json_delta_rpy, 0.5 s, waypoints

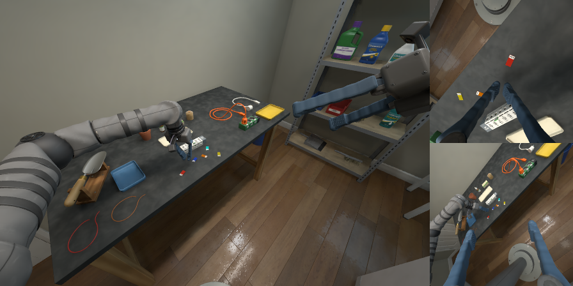R 420 -213 1255, 47 49 -73, 27 -87 -41, 124. L 600 170 916, 8 -11 -99, 14 99 -10, 8. Camera 104 5 1435, 76 5 -65, 6 -100 0

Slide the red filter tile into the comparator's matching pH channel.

{"right": {"position": {"x": 0.1, "y": -0.1, "z": -0.1}}, "left": {"position": {"x": -52.7, "y": 13.1, "z": -28.4}, "rotation": {"roll": 6.3, "pitch": 4.8, "yaw": -13.4}, "grip": 0.07}}
